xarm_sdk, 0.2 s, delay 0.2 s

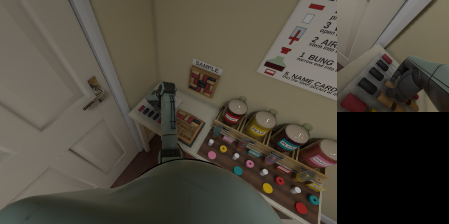R 613 313 33, 15 -12 -98, 22 97 -8, 11, tips 20 35 148, 20 77 150, 8 53 89, -13 48 80. Base. Head 21 55. Camera 97 26 802, 54 21 -82, 36 -93 0
arm.set_servo_cartesian([613.1, 313.4, 32.9, -175.3, 9.6, 168.0])
arm.set_gripper_position(79)
arm.move_thumb(19.5, 35.3, 148.5)
arm.move_index(20.5, 77.4, 150.1)
arm.move_middle(8.3, 52.7, 89.3)
arm.move_ring(-13.4, 48.4, 79.8)
base.move(0.0, 0.0, 0.0)
head.move(21.3, 54.9)

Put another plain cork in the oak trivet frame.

arm.set_servo_cartesian([613.3, 313.5, 29.9, -175.3, 9.6, 168.0])
arm.set_gripper_position(77)
arm.move_thumb(19.6, 36.7, 148.5)
arm.move_index(20.3, 75.9, 150.1)
arm.move_middle(8.2, 52.1, 88.9)
arm.move_ring(-13.4, 48.8, 79.5)
base.move(0.1, 0.0, 0.0)
